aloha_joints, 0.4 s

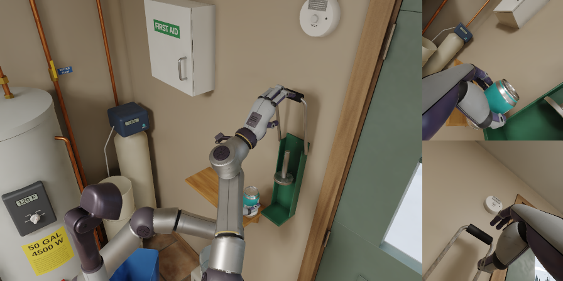R joints -31 7 73 -125 41 90, 529 -237 1592, 94 -28 -20, 19 -6 98, 83, tips 17 1 137, 27 101 138, 5 102 138, -16 102 134. L joints -57 51 74 79 -78 13, 564 -159 1151, 93 -35 -10, -36 -93 -1, 59, tips 17 -10 137, 26 -85 138, 5 -86 138, -15 -86 134. Camera -270 -483 1988, 72 44 -53, 52 -86 0
[-0.998, 0.894, 1.283, 1.380, -1.360, 0.227, 0.56, 0.017, -0.010, 0.137, 0.026, -0.085, 0.138, 0.005, -0.086, 0.138, -0.015, -0.086, 0.134, -0.547, 0.129, 1.277, -2.181, 0.709, 1.565, 0.79, 0.017, 0.001, 0.137, 0.027, 0.101, 0.138, 0.005, 0.102, 0.138, -0.016, 0.102, 0.134]

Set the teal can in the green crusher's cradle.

[-1.047, 1.012, 1.082, 1.424, -1.395, 0.145, 0.42, 0.018, -0.023, 0.136, 0.025, -0.076, 0.137, 0.005, -0.082, 0.137, -0.015, -0.084, 0.134, -0.545, 0.128, 1.277, -2.182, 0.707, 1.567, 0.79, 0.017, 0.001, 0.137, 0.027, 0.101, 0.138, 0.005, 0.102, 0.138, -0.017, 0.103, 0.134]
